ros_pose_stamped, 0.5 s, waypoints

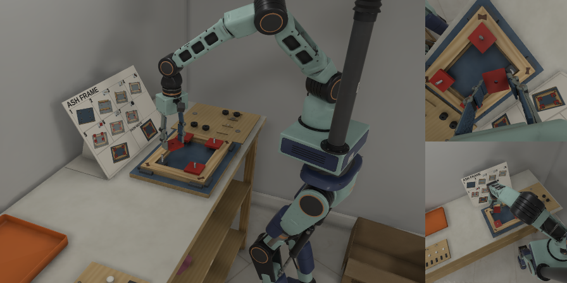R 426 341 97, 0 0 -100, 20 98 0, 57. Base. Camera -371 1191 772, 51 -70 -50, -80 -61 4
pose: {position: {x: 0.4258, y: 0.3410, z: 0.0974}, orientation: {x: 0.101, y: 0.995, z: 0.000, w: 0.001}}
gripper: {position: 0.0568}
base: {forward: 0.0000, left: 0.0000, turn_left: 0.000}

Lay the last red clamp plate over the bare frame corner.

pose: {position: {x: 0.4327, y: 0.3900, z: 0.0883}, orientation: {x: -0.139, y: 0.990, z: -0.001, w: -0.001}}
gripper: {position: 0.0478}
base: {forward: -0.0001, left: 0.0001, turn_left: 0.000}
